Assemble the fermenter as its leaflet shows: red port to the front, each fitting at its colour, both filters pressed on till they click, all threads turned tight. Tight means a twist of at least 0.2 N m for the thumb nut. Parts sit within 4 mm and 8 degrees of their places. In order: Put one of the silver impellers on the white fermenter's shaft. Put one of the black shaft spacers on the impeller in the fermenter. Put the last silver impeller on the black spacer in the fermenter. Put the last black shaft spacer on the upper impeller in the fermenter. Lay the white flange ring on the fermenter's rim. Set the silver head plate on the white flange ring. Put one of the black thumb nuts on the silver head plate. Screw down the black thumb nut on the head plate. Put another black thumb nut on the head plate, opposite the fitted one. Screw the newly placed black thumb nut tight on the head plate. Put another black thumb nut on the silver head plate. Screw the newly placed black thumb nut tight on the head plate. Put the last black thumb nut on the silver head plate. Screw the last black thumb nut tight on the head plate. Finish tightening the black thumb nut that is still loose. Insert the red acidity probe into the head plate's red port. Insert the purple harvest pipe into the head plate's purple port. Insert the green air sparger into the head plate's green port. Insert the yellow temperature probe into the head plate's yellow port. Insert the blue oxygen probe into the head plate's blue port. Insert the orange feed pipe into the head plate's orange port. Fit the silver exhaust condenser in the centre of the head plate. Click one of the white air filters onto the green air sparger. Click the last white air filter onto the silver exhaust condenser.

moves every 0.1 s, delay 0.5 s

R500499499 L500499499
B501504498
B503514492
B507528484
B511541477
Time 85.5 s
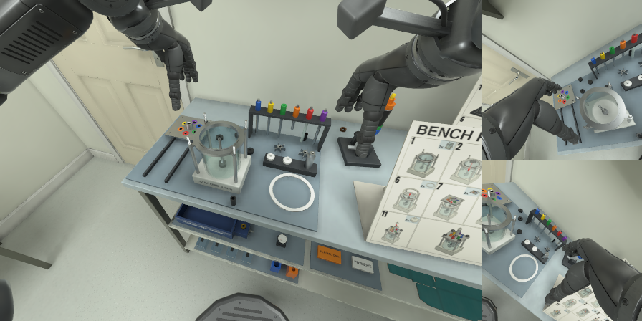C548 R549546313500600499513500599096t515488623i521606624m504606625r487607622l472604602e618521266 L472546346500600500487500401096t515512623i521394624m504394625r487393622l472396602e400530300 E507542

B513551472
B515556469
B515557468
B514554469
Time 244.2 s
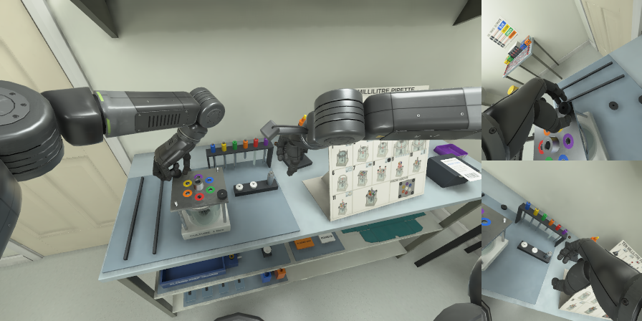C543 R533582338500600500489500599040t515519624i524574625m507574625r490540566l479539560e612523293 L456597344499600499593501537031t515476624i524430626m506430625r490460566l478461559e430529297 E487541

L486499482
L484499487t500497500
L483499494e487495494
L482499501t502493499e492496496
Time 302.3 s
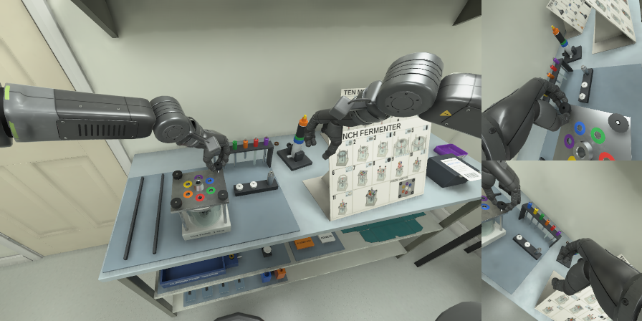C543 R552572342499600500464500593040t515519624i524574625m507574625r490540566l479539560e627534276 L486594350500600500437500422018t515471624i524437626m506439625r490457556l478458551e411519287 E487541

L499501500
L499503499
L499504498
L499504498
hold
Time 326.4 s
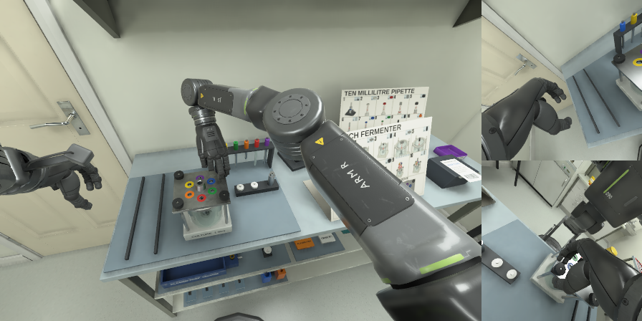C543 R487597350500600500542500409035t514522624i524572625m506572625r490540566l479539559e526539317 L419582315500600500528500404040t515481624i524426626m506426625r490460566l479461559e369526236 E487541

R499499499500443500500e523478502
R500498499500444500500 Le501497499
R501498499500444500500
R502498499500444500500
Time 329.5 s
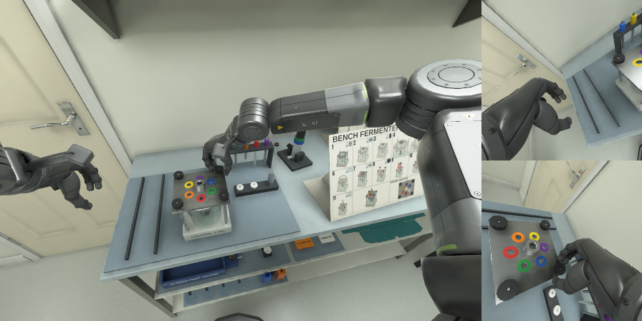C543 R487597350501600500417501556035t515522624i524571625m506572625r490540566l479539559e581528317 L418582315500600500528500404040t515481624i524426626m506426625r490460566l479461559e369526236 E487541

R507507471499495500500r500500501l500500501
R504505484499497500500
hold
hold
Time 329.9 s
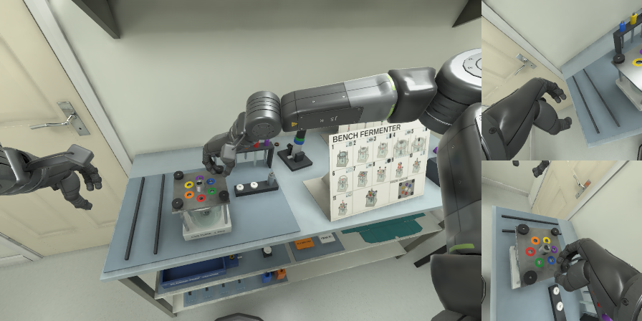C543 R490590335500600500411500546023t516530623i523567625m506568624r490540564l479539558e589524312 L418582315500600500528500404040t515481624i524426626m506426625r490460566l479461559e369526236 E487541

hold
hold
hold
R500499500
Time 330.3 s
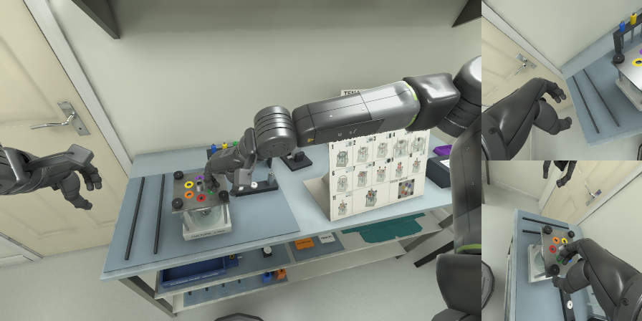C543 R492592326500600500408500540032t515523624i523570626m506571625r490540566l478539559e591524312 L418582315500600500528500404040t515481624i524426626m506426625r490460566l479461559e369526236 E487541

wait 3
R501505500
R501510500
R501513500
R500511500
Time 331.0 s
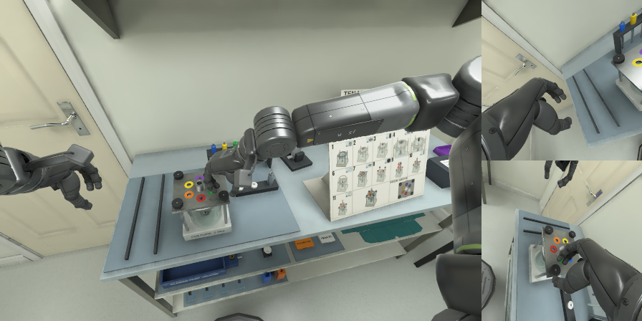C543 R492592326500600500408500540033t515523624i523570626m506571625r490540566l478539559e591524312 L418582315499600500528500404040t515481624i524426626m506426625r490460566l479461559e369526236 E487541

hold
hold
R501499499
hold
hold
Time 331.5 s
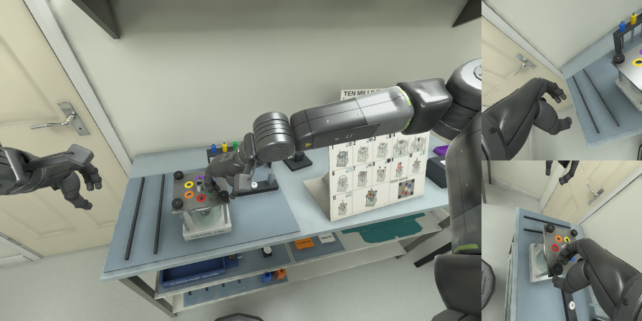C543 R492596326500600500408500540033t515523624i523570626m506571625r490540566l478539559e590526312 L418582315499600500528500404040t515481624i524426626m506426625r490460566l479461559e369526236 E487541

R501499500500502501500t500506500i500494500m500494500
R501499500500504501500t500511500i500488500m500489500
R501499500500505500500t500505500i500496500m500496500
R501499499500506500500t501509498i499496498m500497498r500500499l501500499
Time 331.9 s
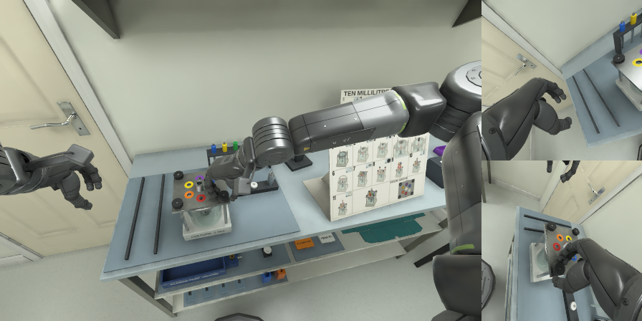C543 R491597326500600500408500540033t515523624i523570626m506571625r490540566l478539559e590527313 L418582315499600500528500404040t515481624i524426626m506426625r490460566l479461559e369526236 E487541

R501499499500511500500t502521493i498490496m500494496r500500497l501500497
R500499499500518500500t504532486i498484493m500487493e492495502
R500499500500527500500t504528488i498485494m500489495r500500497
R500498500501536500500t506529487i498484494m499489495r500500497l500500498
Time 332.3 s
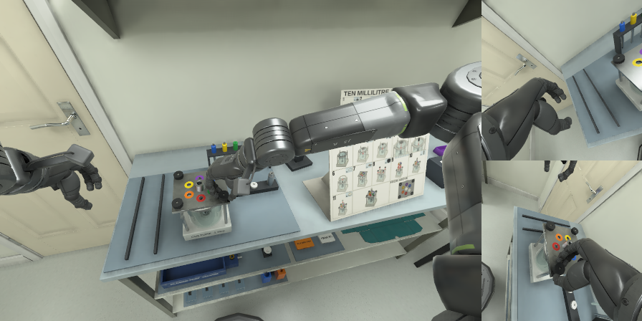C543 R492597326499600500410499543021t515528625i524564626m506564626r490540566l478539559e590527313 L418582315499600500528500404040t515481624i524426626m506426625r490460566l479461559e369526236 E487541

R499498500500547500500t507530487m499488495l500500498
R499498501500555500500r500500497l501501498
R499498501500558500500r500500497l501501498
R499498501501559500500e438493508
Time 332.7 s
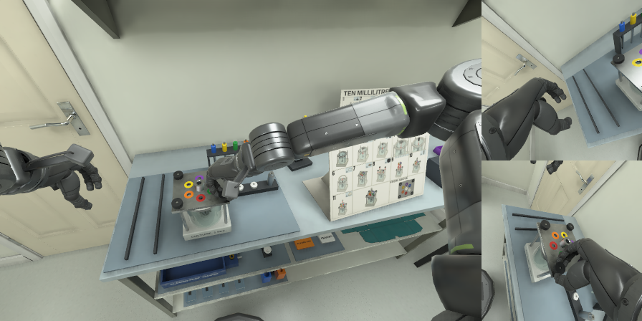C543 R492597326500600499419500559017t513531623i524564625m507562623r490540563l479539557e588527313 L418582315499600500528500404040t515481624i524426626m506426625r490460566l479461559e368526236 E487541

R499498501501559499500t508530487r499501498l500500498
R500498502500559499500
R500498502500559499500t510531486m499489495r499501498l500501498e454500499
R500498502500558500500e460494495
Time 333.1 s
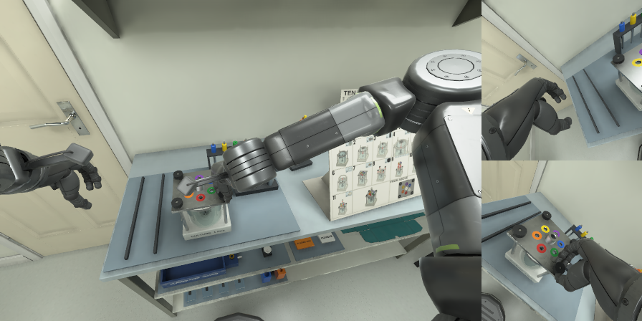C543 R492598326499600499471501596016t513531623i525563625m506562623r491540560l479540554e577525318 L418582315499600500528501404040t515481624i524426626m506426625r490460566l479461559e368526236 E487541

R501498502500550499500e466486491
R501498502500541500500r500502499l500501499
R501497502500537500500
R502498502500536500500e487500497
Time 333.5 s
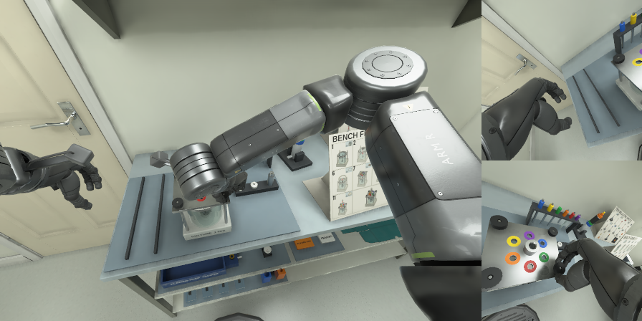C543 R492598326499600499549501587016t512531623i525563624m506562623r490541558l479540552e555525321 L418582315499600500528501404040t515481624i524426626m506426625r490460566l479461559e369526236 E487541

R502498502500536500500e488494495
R502498502500536500500
R502498502499536500500t510531486i496484494
R502498502499536500500
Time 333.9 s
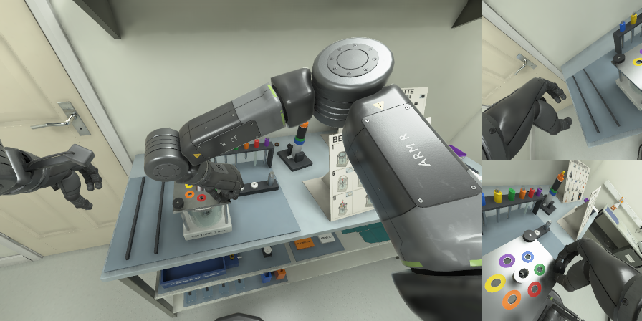C543 R492598326499600500592501540016t513532623i525563625m506562623r490542556l478542551e542523319 L419582315500600500528501404040t515481624i524426626m506426625r490460566l479461559e369526236 E487541

R502498502500536500500
R503498501500536500500
R503498501500536500500e508504503
R503498501500536501500
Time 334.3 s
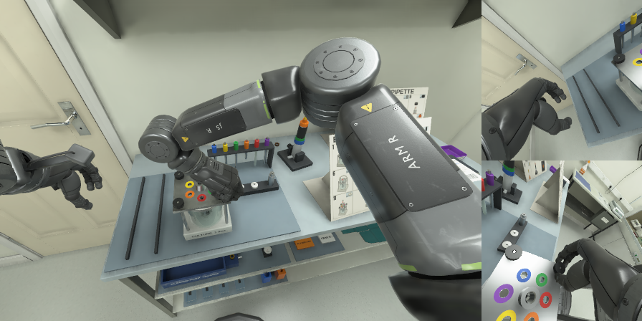C543 R492598326500600500600500492016t513531623i525564625m506562623r490543556l478542551e538523318 L419582315500600500528501404040t515481624i524426626m506426625r490460566l479461559e369526236 E487541

R503498501500536501500
R503498501499536501500
R503498501499536500500
R503498500500536500500
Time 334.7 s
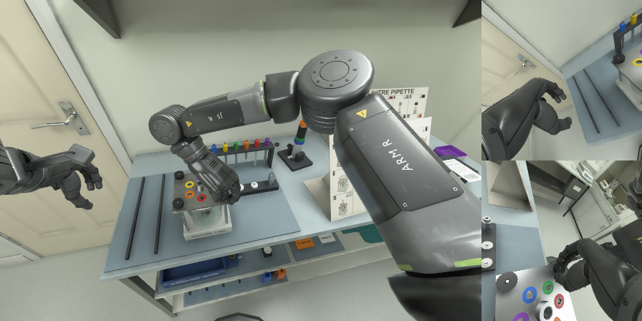C543 R492598326500600500584500446017t514531623i523564625m506562623r490543556l478542551e539526319 L419582315500600500528500404040t515481624i524426626m506426625r490460566l479461559e369526236 E487541

R503498499500536500500
R502498499500534501500t514530486
R501498499499528501500
R501499499500490500500t520530486m499486494
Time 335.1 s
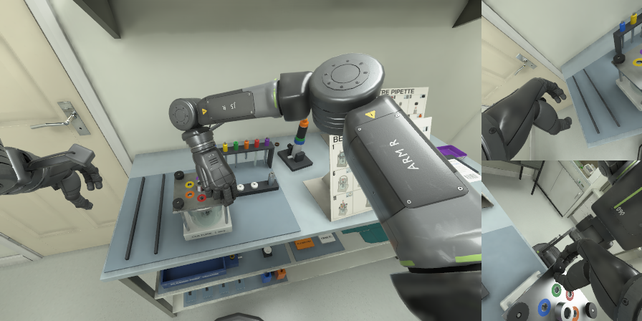C543 R492598326500600500544500410016t513532623i523564625m506562624r490543556l478542551e546528321 L419582315500600500528500404040t515481624i524426626m506426625r490460566l479461559e369526236 E487541

hold
hold
hold
hold
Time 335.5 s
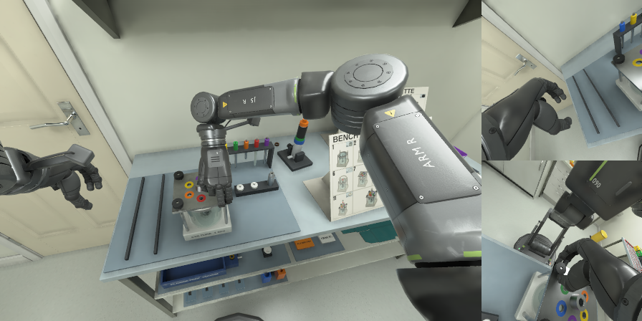C543 R492598326500600500502500400015t506533622i524562624m506564624r490543556l478542551e554528321 L419582315499600500528500404040t515481624i524426626m506426625r490460566l479461559e369526236 E487541

R503499499500503500500t518531486i497484494
R502499499500505500500
R502499499500507500500
R502499499500507501500t519531485
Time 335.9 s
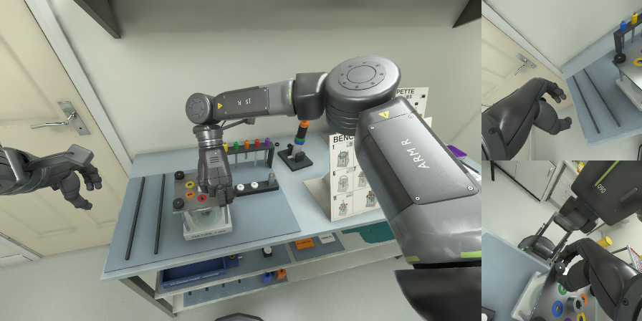C543 R492598326501600501519500402016t510532623i524563625m505563624r490543556l478542551e551529321 L419583315500600500528500404040t515481624i524426626m506426625r490460566l479461559e370526236 E487541

hold
R503499500500503500500i497483494m500490496
hold
hold
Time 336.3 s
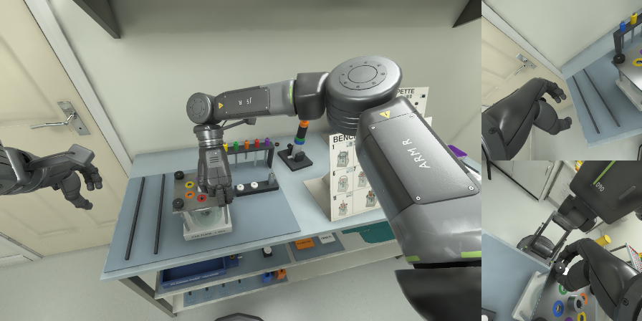C543 R492598326501600501516500401016t510532623i524563625m505562624r490543556l478542551e551529321 L419582315500600500528500404040t515481624i524426626m506426625r490460566l479461559e369526236 E487541

hold
R502499499500500500500i496481493
hold
hold
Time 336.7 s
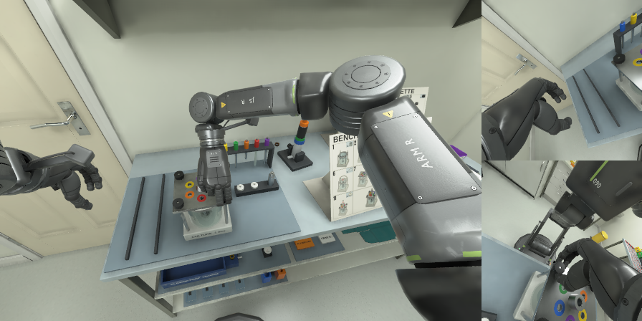C543 R491598326501600501511501401015t511533623i524564625m505561623r490543556l478542551e552529321 L419582315500600500528500404040t515481624i524426626m506426625r490460566l479461559e369526236 E487541

hold
Rt512519493i498488496m500495498
Rt502503500i500498500m500499500
Rt500499500i500501500m500501500
Rt501499500i499502500m500502500
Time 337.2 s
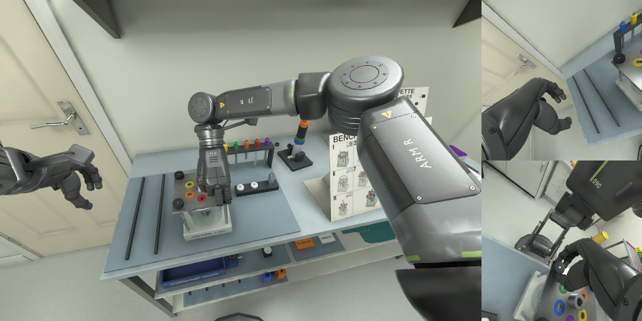C543 R491598326501600500512500401014t511533623i524564625m505560623r490543556l478542551e552529321 L419582315500600500528500404040t515481624i524426626m506426625r490460566l479461559e369526236 E487541

Rt501499500i499502500m500502500
Rt502498500i500503500m500503500
Rt503494500i500505500m500507501r500499502l500499502
Rt505493501i500505500m501508501r500499504l500499503
Ri500502500r500497505l501498506
Rt502498501i500499500m501502501r500499506l500499503
Rt501500501
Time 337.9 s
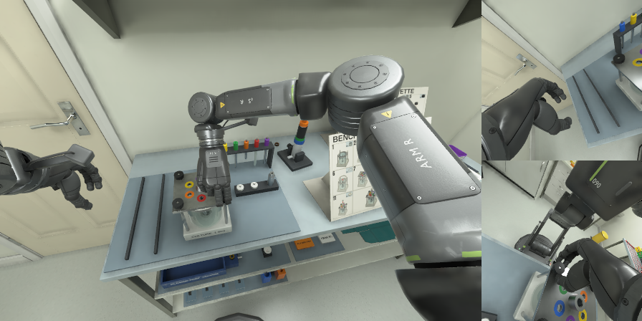C543 R491598326501600501511500401019t509530623i524566625m505562623r490543556l478542551e551529321 L419582315500600500528500404040t515481624i524426626m506426625r490460566l479461559e369526236 E487541

Rt501500500i500499500r500501503l500500502
Rt501500500r500500502
Rt501500500r500500502
Rl500500502
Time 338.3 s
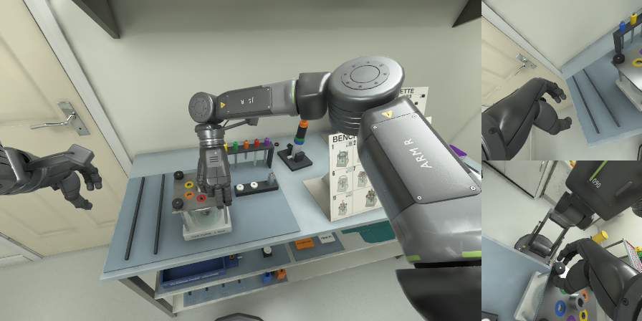C543 R491598326501600500511500401032t514524624i524571625m505570625r490541559l478541554e551529321 L419582315499600500528500404040t515481624i524426626m506426625r490460566l479461559e369526236 E487541

R501499499500499500500t501498500i500502500m500501500r500500501
R502499499500483501500
R503499500500461501500t501498500l501499501
R503499499500446500500t500499500
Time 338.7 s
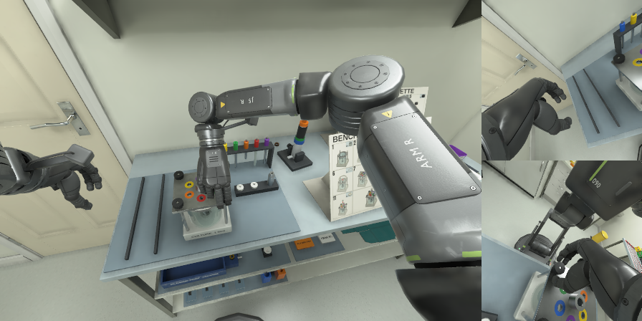C543 R491598326501600501511500401032t515524624i524570625m506570625r490540565l478540557e551529321 L419582315500600500528500404040t515481624i524426626m506426625r490460566l479461559e369526236 E487541

R501498499500441499500t499500500
R501498499500441499500e475491493
R502498499500441499500
R503498499500441499500
R502498499500441499500
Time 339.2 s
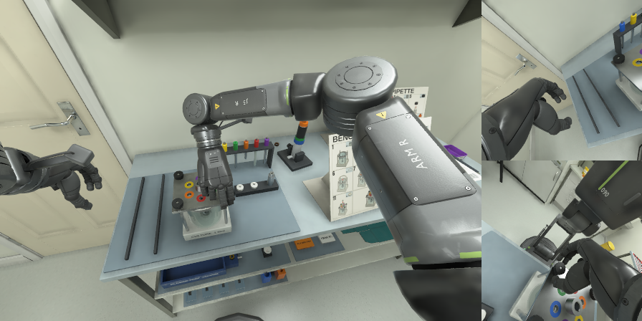C543 R491598326500600501534501406034t516522624i524571625m506571625r490540566l478540559e547529321 L418582315499600500528500404040t515481624i524426626m506426625r490460566l479461559e369526236 E487541

R501498500500442500500
R501498499500442500500e512483496
R502498499500442499500
R502498499500442499500
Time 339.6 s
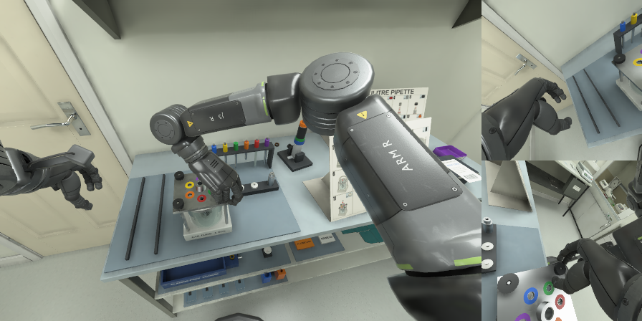C543 R492598326500600501592500460035t515522624i524572625m506571625r490540566l479539560e539527319 L419583315500600500528500404040t515481624i524426626m506426625r490460566l479461559e369526236 E487541

R501498499500460500500
R501499499500482500500
R501499499500496500500
hold
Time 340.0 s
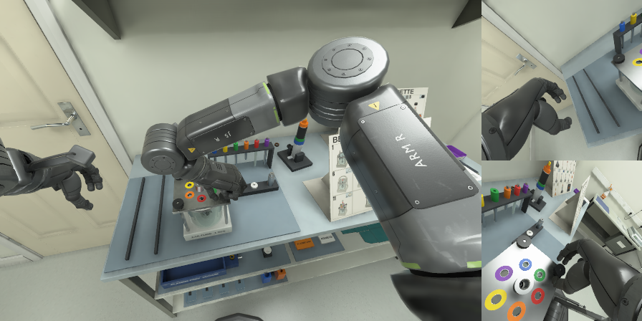C543 R492598326500600501592500539035t515522624i524572625m506571625r490540566l479539560e541521318 L419583315500600500528500404040t515481624i524426626m506426625r490460566l479461559e369526236 E487541

hold
R501488500t500497500i500503500m500503500
R502476500
R502469500t500498500
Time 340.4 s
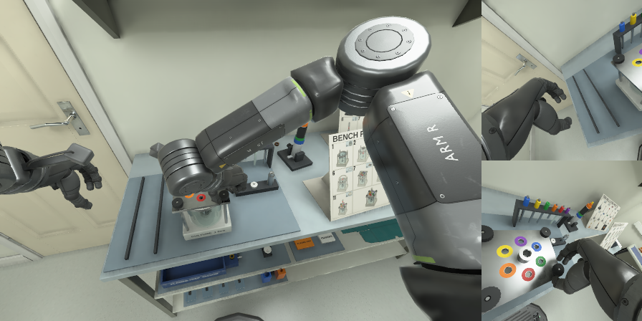C543 R492597326500600501556499583035t515522624i524572625m506571625r490540566l479539560e548517317 L419582315499600500528501404040t515481624i524426626m506426625r490460566l479461559e369526236 E487541

R502471499
R501481499
R501492499
hold
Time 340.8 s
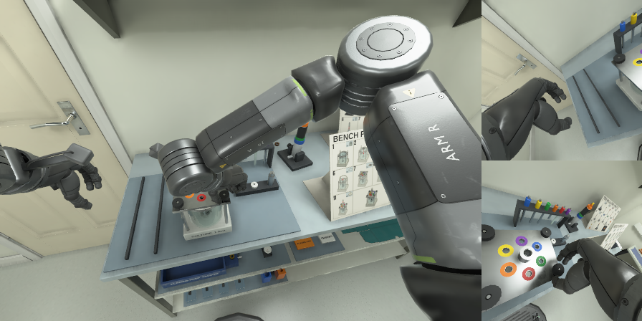C543 R492596326501600500556499583036t515521624i524572625m506572625r490540566l479539560e549516317 L419582315500600500528500404040t515481624i524426626m506426625r490460566l479461559e369526236 E487541

hold
Rt500499500i500501500m500499500
Rt500492502i498509502m500490495
Rt500481501i496520501m499478480
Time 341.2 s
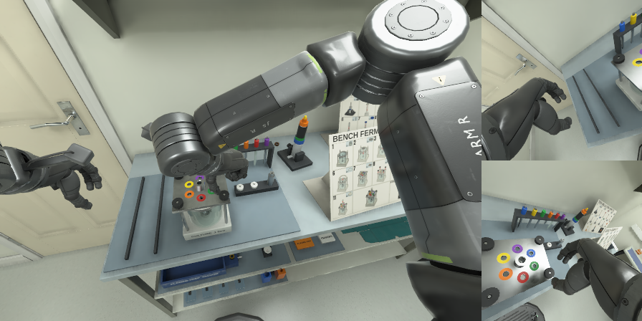C543 R492585326500600501556499583040t515519624i524574625m506574625r490540566l479539560e551511315 L419582315499600500528500404040t515481624i524426626m506426625r490460566l479461559e369526236 E487541

Rt500474499i493524499m500472461
Rt500477497i494521497m501481457
Ri495512497m501493472
hold
Rm500500496
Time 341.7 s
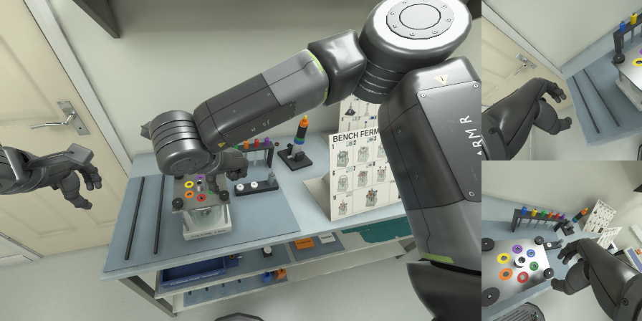C543 R492585326501600501556499583044t515515625i523580627m506568622r490540566l479539560e551511314 L419582315500600500528500404040t515481624i524426626m506426625r490460566l479461559e369526236 E487541

Rt500499500
hold
R504498506t500511501i500495500
R508497518t500516501i500489500
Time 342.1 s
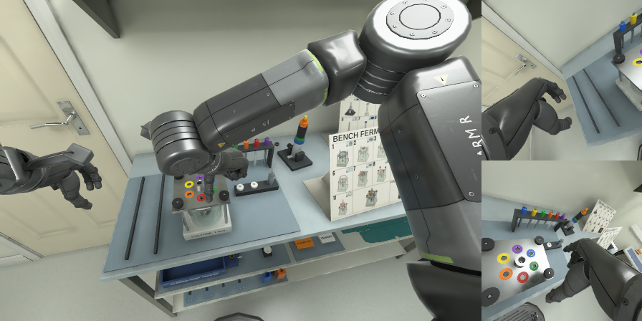C543 R492585326501600501556499583070t515489623i515603625m506544576r490540566l479539560e551511314 L419582315500600500528500404040t515481624i524426626m506426625r490460566l479461559e369526236 E487541

R513498532t500512501i500490500e517502502
R517501542500501500500t500510500e519505503
R520505549500502500500t500512500i500494499e519508504
R520507550500502500500t500513500i500489500
R520508551500502501500t500511500i500488500
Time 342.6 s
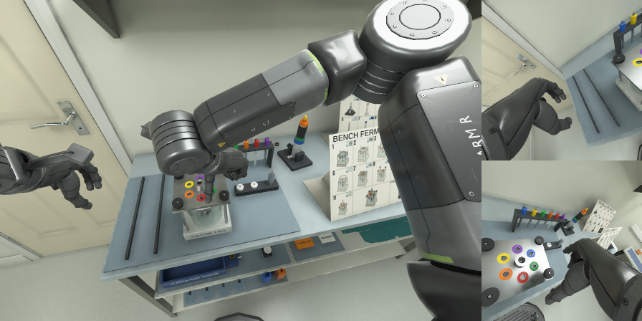C543 R493585326501600501556499583067t515490624i515600625m506544574r490540566l479539560e552511315 L419582315500600500528500404040t515481624i524426626m506426625r490460566l479461559e369526236 E487541

R520508550501502501500t500499500i500496500
R521509550501502500500t501508499i501492499m500500499r500500499l500500499
R521509550501502500500t500499500i500498500m500499500r500500501l500499500
R520509549500502501500t500503500i500496500l500500501
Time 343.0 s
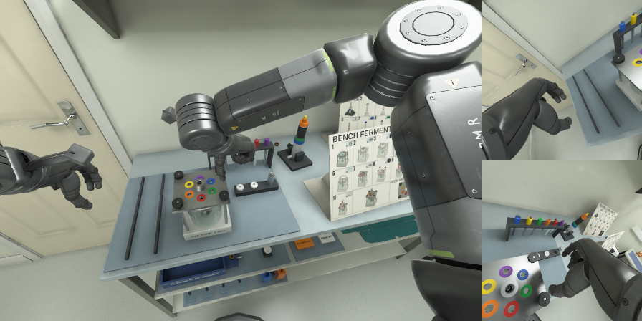C543 R498586342501600500557500582044t515507624i515589625m506544574r490540566l479539560e559513316 L419582315499600500528500404040t515481624i524426626m506426625r490460566l479461559e369526236 E487541

R520510550501503501500t500505500i500494500r500500501l501500500
R519510548t501520496i502481496m500500497r500500497l500501498
R518511547501501500500t500501500i500499500m500501500r500500499l500500499
R517511542t500496501i499506501l500500501
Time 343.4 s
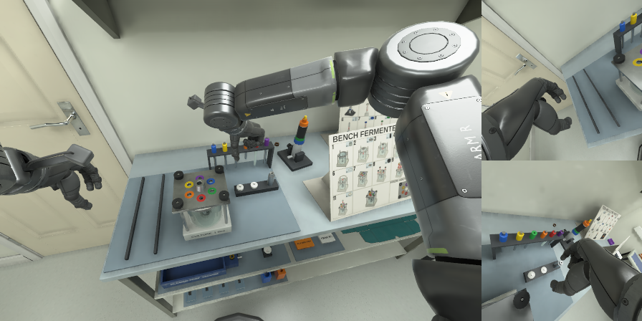C543 R506589362500600500559500581031t515515624i515578625m506544574r490540566l479539559e564519318 L418582315500600500528500404040t515481624i524426626m506426625r490460566l479461559e369526236 E487541

R514511534m500500502l500500501
R509509522501501500500r500500501
hold
hold
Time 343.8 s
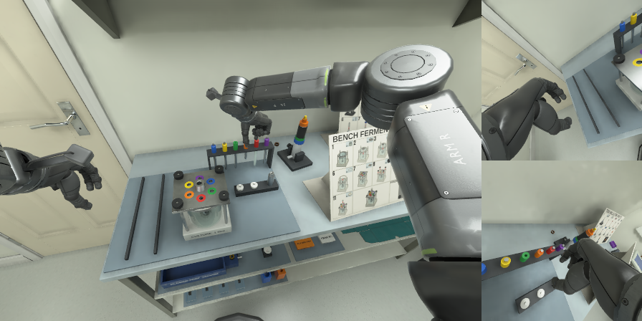C543 R514594382500600500562501579017t515524624i516568625m506543574r490540566l479539559e564526320 L418582315499600500528500404040t515481624i524426626m506426625r490460566l479461559e369526236 E487541

R500498499
hold
R501500499t500505500i500497500
R500508499t500507500i500494500
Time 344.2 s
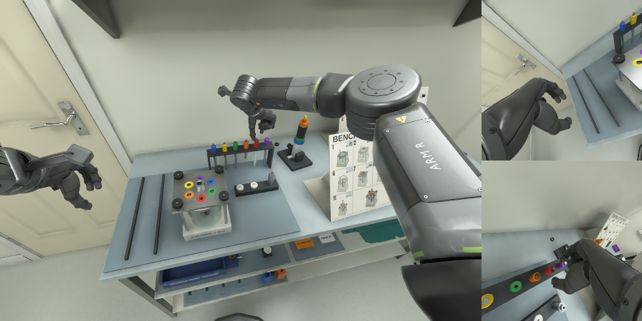C543 R520598396500600500562500578023t515520625i515574626m506544574r490540566l479539559e560532322 L418582315499600500528500404040t515481624i524426626m506426625r490460566l479461559e369526235 E487541

R500517499t500507500
R500520498500499500500t500506500i500494500
R500517499t500505500i500494500
R501509499t500505500i500494500
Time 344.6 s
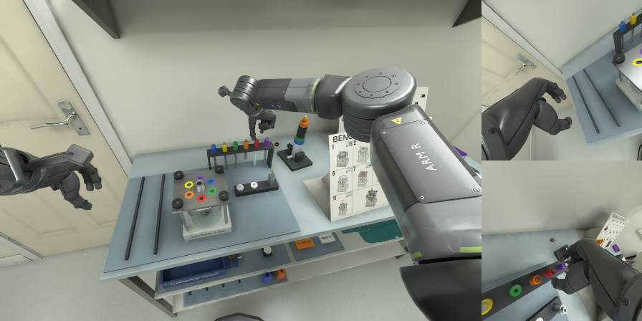C543 R520598397500600500563500578024t515520625i515574626m506543574r490540566l479539559e560533322 L418582315500600500528500404040t515481624i524426626m506426625r490460566l479461559e369526235 E487541

Rt499505500i500494500
Rt500505500i501494500
Rt500501500
Rt501506498i501494498m500500499r500500499
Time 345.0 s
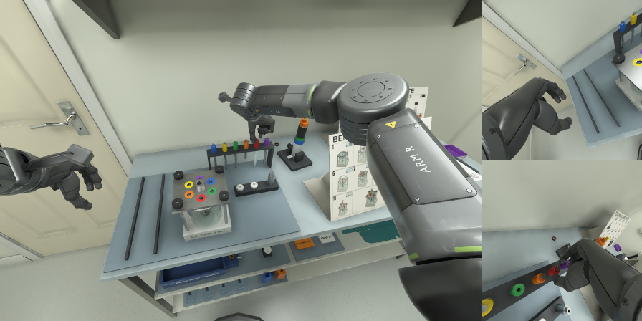C543 R520604397500600500562500578013t515527625i515568626m506543574r490540566l479539559e559536323 L418582315500600500528500404040t515481624i524426626m506426625r490460566l479461559e369526235 E487541

Rt501511496i501489496m500500497r500500497l500500498
Rt502516494i502486494l501500497
Rt501515495i502486495m500500497r500500497
Rt501515495i502486495m500500497r500500497l501501497
